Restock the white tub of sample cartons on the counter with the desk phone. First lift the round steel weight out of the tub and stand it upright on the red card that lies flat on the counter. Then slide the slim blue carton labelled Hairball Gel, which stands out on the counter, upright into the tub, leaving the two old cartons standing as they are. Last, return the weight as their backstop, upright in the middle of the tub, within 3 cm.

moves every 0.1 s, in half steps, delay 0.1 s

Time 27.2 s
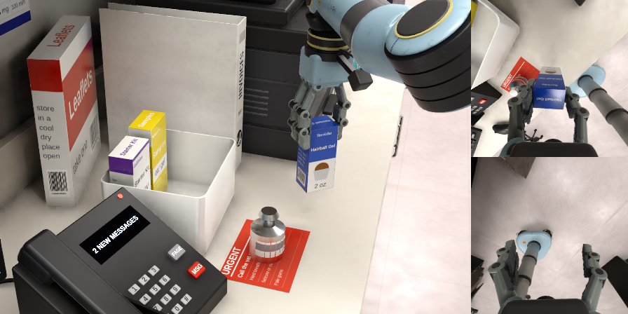C530 R690607574500600500595500531104e714576503 L533619474499600499592501538049e549557396

L446468508500462500500
L448472508501464502500
L448474508501464502500
L448476508500462500500
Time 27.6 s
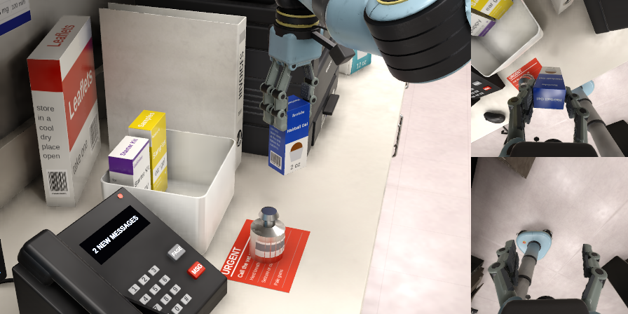C530 R690607574500600500595500531104e714576503 L521613475500600499578501563049e544551400

L446478508500462500500
L446480508501464502500
L444478509501464502500
L440476510501464502500
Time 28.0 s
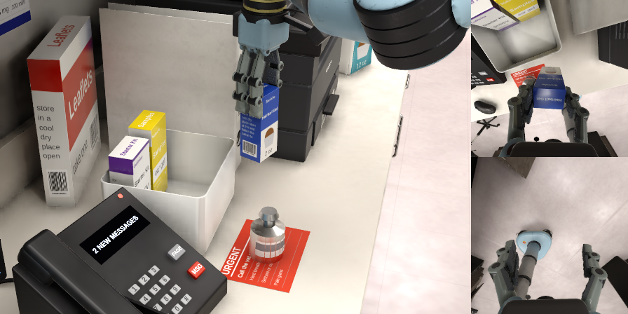C530 R690607574500600500595500531104e714576503 L509608477500600499557501582049e542549405

L434478510501464502500
L430484512501464502500
L438496511500470500500
L452506508498480501500
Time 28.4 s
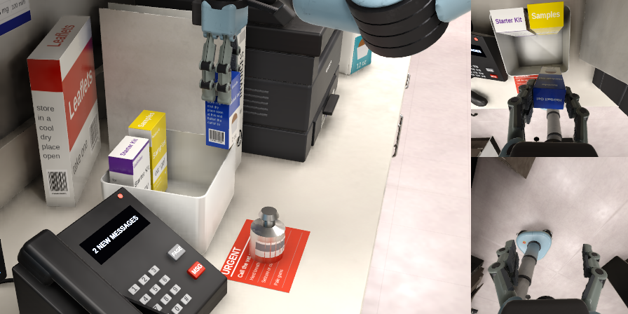C530 R690607574500600500595500531104e714576503 L494604480501600499533500594049e541549414

L474510505499490503500
L492508501
L497504499
L500500500501500502500
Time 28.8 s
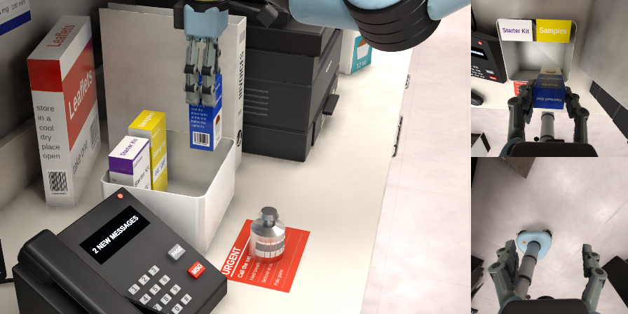C530 R690607574500600500595500531104e714576503 L489606480500600499526501596049e541550421

hold
hold
L504510499
L506524498
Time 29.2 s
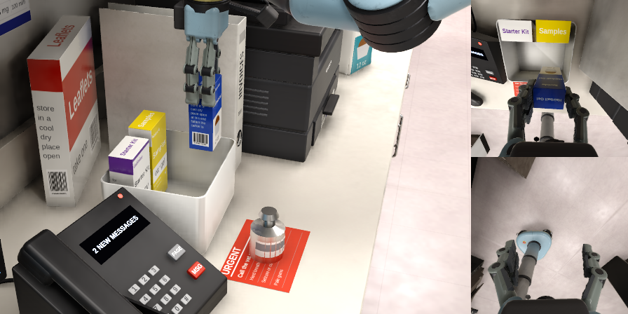C530 R690607574500600500595500531104e714576503 L489606481500600499526501597049e541551421

L506546498
L504562501500498500500
L504570501
L502570499
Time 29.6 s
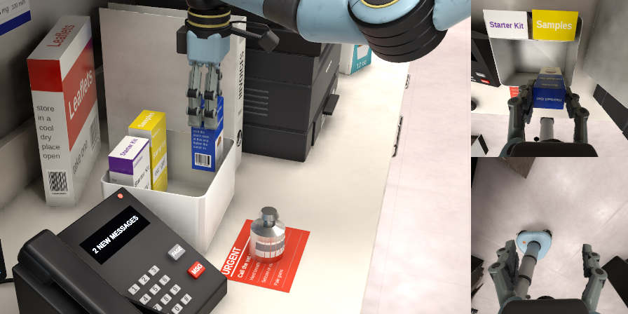C530 R690607574500600500595500531104e714576503 L490618481500600499525501597049e544554423

L502570499
L500564500
L500548500
L502532499
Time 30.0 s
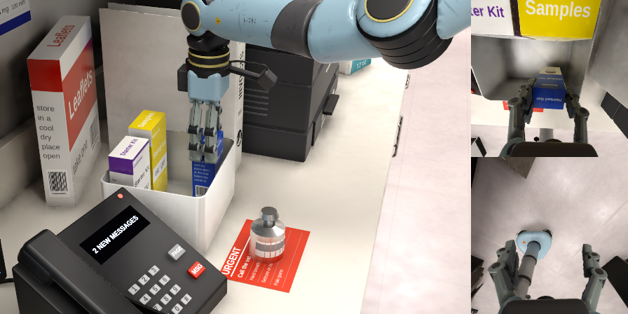C530 R690607574500600500595500531104e714576503 L490633481501600499525501597049e548559429

L500522500
L500516500
hold
L501504497
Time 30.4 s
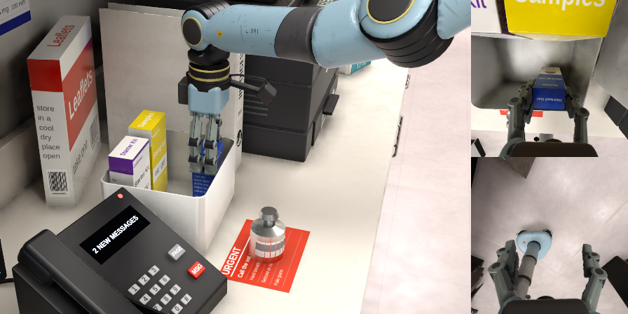C530 R691607574500600500595500531104e714576503 L490637481500600499525501597049e549559432

hold
hold
L501502496500500500513
hold
L499500498
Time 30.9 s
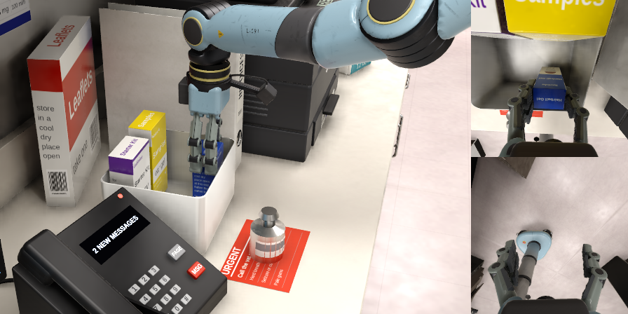C530 R691608574500600500595500531104e714576503 L490637481500600499526501597051e549560432

L500496500
L502486499
L501476497
L502458495
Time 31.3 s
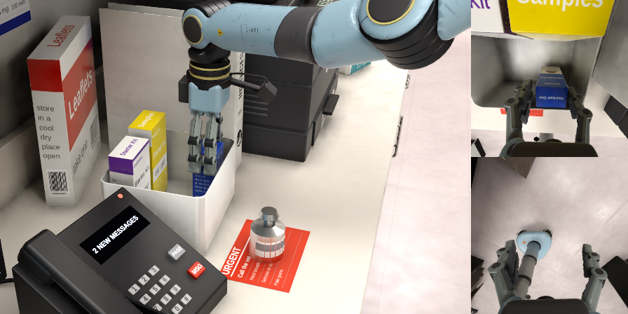C530 R690607574500600500595500531104e714576503 L490635481500600499525501597062e549560431

L507444491500498500500
L515448476500492506500
L525460464500486511500
L536476451501480515500
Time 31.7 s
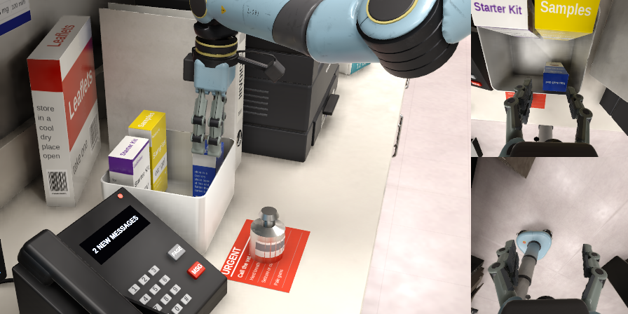C530 R690608574500600500595500531104e714576503 L492625477496600499521502598062e546558421

L542490445500476519500
L542500445501474521500
L539504448501472521500
L537506449501472521500
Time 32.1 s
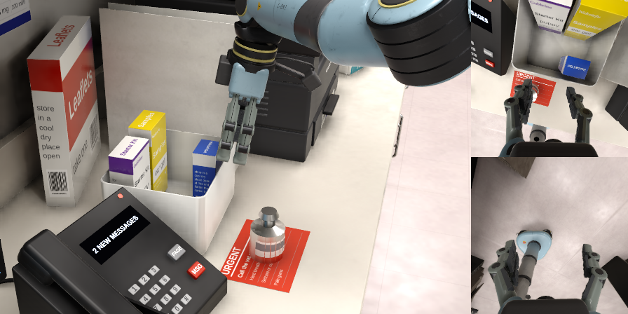C530 R690607574500600500595500531104e714576503 L501623466481598497503504600062e544551399

L538508451501474521500
L541510448500474519500
L540514446500474519500
L533520455499480515500
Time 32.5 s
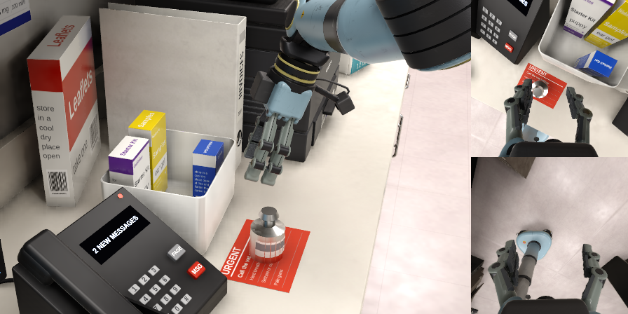C530 R690607574500600500595500531104e714576503 L510625455466594493483502598062e544543388

L523524469499486509500
L513520483499492504500
L506510494
L501504497
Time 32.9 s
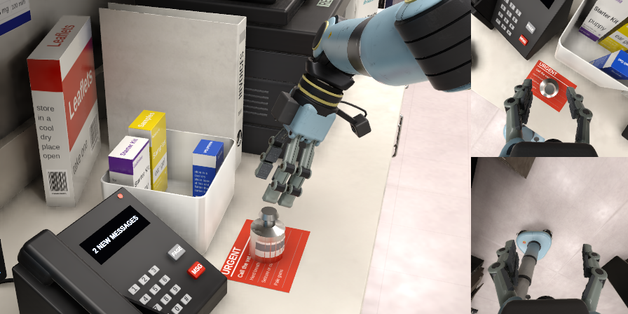C530 R690607574500600500595500531104e714576503 L514629449461591489474500596062e547546383

hold
hold
hold
L500506500
L500518500
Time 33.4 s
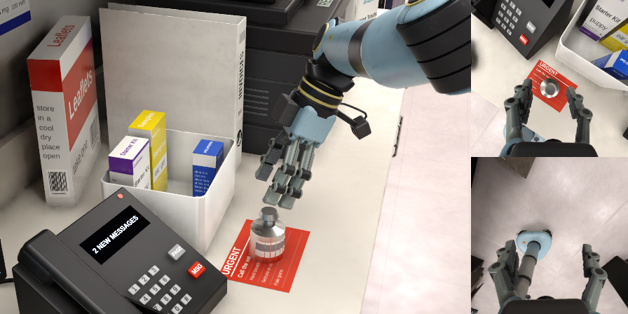C530 R690607574500600500595500531104e714576503 L514630449461591489474500597062e548547383

L500534500
L500544500
L503540501501498502500
L503532501
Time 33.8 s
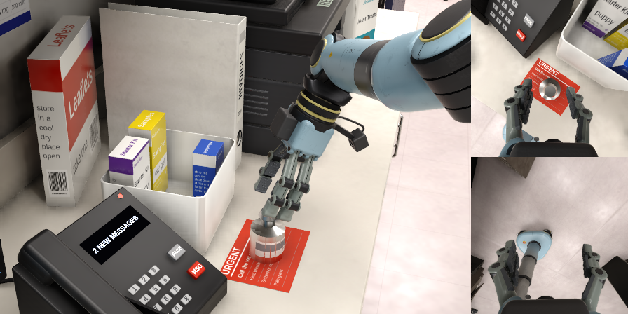C530 R690607574500600500595500531104e714576503 L514637449461591489474500596062e553555384

L502522499
L501514497500500500460
L500508500500500500460
L500504500500500500460
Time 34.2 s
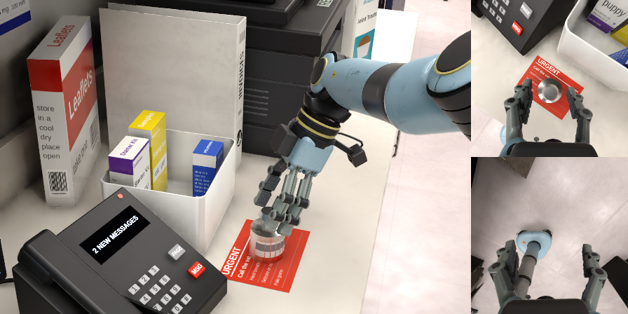C530 R690607574500600500595500531104e714576503 L514642449460591489473500596060e558561385

L500500500500500500468
hold
hold
L500490500
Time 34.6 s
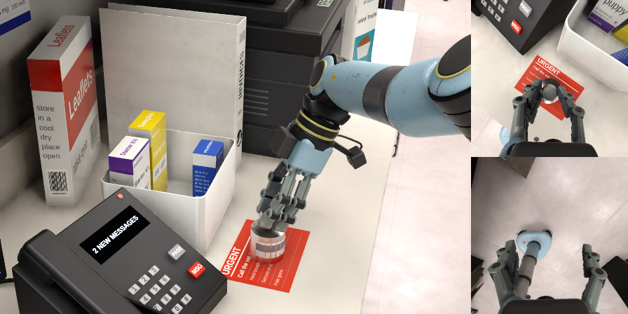C530 R690607574500600500595500531104e714576503 L514643449460591489473500596029e558561385

L500478500
L495454504
L492432507
L482410515
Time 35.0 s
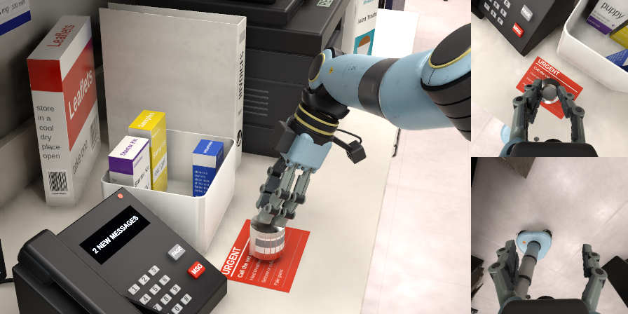C530 R690607574500600500595500531104e714576503 L513639449461591488473500596029e555557384

L472402518
L462404524
L455410528
L443422537
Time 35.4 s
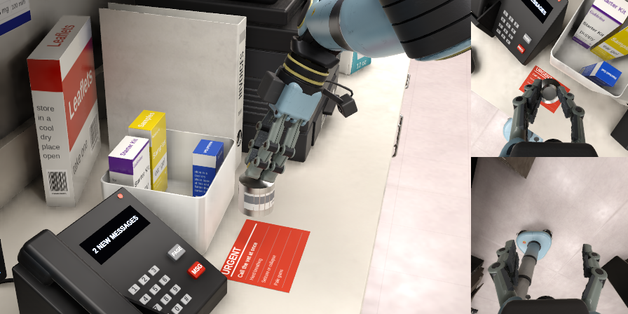C530 R690607574500600500595500531104e714576503 L507621453461592489473501596029e541538387

L430438543
L423462546
L418478550
L422494549
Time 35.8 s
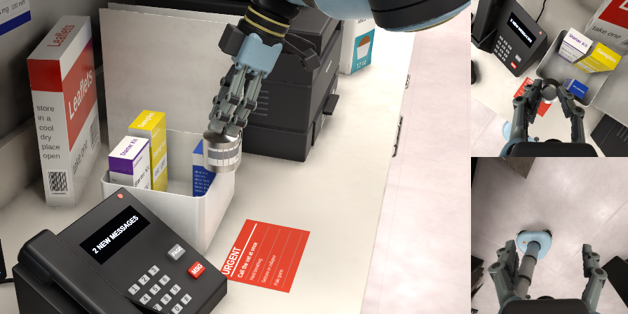C530 R690607574500600500595500531104e714576503 L493609461462592488473501596029e539539395

L429502546
L451508534
L472510523
L486508509
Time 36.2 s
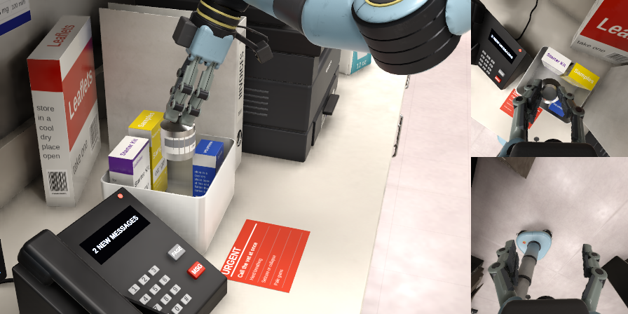C530 R690607574500600500595500531104e714576503 L477610471461591488473501596029e543553411

L497500503
L502496499
hold
hold
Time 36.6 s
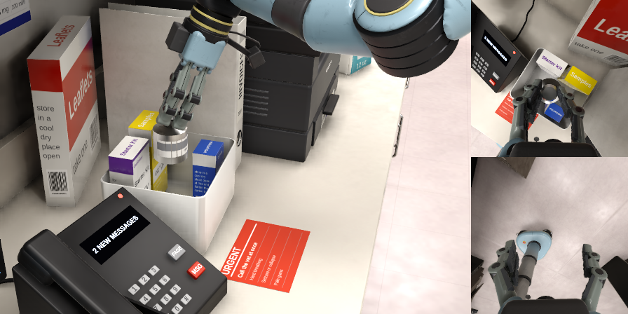C530 R690607574500600500595500531104e714576503 L475613472461591488473501596029e544555415

hold
hold
hold
L504490501
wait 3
L504502501
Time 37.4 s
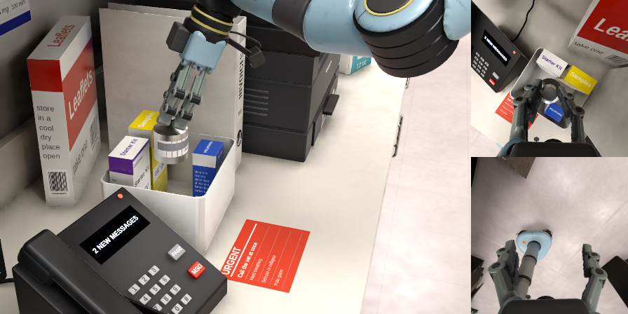C530 R690607574500600500595500531104e714576503 L475612472461591488473501596029e544555415

L506516500
L506536500501502502500
L504552501
L504562501
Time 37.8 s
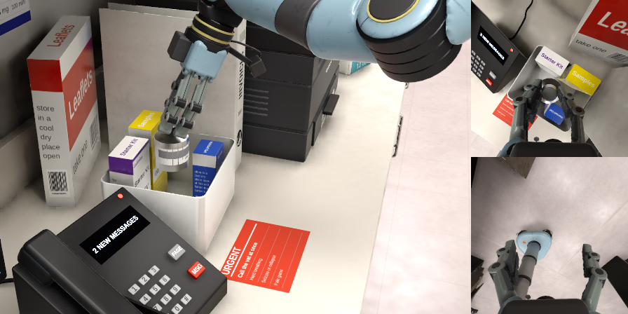C530 R690607574500600500595500531104e714576503 L475618472460591489473500596029e546557416

L504564501
L504560501
L504554501
L504538501
